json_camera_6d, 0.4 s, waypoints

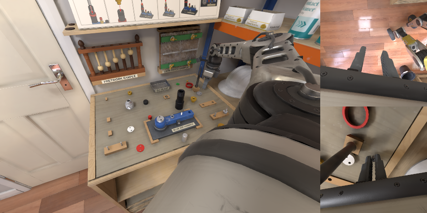R 266 -123 750, -6 69 72, 53 -59 61, 8. L -407 262 61, 0 72 70, 100 -5 5, 35. Base. Head -49 44. Camera 470, 0 -72 -69
{"right": {"position": [0.266, -0.123, 0.750], "rotation": [-0.847, -0.413, 0.334, 0.529, -0.589, 0.611], "gripper": 0.008}, "left": {"position": [-0.407, 0.262, 0.061], "rotation": [-0.072, -0.695, 0.715, 0.997, -0.048, 0.054], "gripper": 0.035}, "base": [0.000, 0.000, 0.000], "head": [-0.854, 0.768]}

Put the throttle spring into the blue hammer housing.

{"right": {"position": [0.247, -0.131, 0.700], "rotation": [-0.847, -0.418, 0.329, 0.528, -0.586, 0.615], "gripper": 0.007}, "left": {"position": [-0.407, 0.262, 0.061], "rotation": [-0.072, -0.695, 0.715, 0.997, -0.048, 0.054], "gripper": 0.035}, "base": [0.000, 0.000, 0.000], "head": [-0.854, 0.768]}
